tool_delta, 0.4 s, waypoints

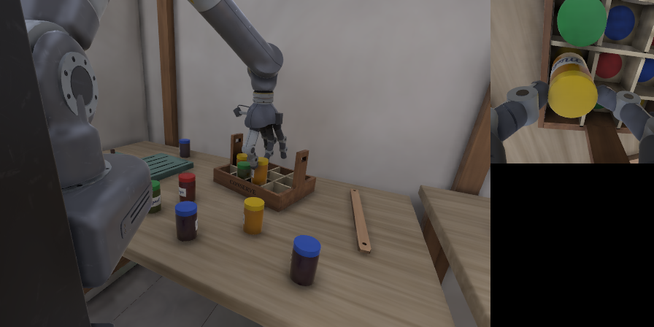R 61 235 723, 4 100 5, 61 -6 79, 43, tips 0 -34 175, 30 94 176, 0 32 177, -30 95 176. Base. Camera 364, 2 33 94, 100 -5 0

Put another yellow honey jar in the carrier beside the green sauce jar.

R500499531499500500486t500525492i500501499m500463485r500500500 B500500500
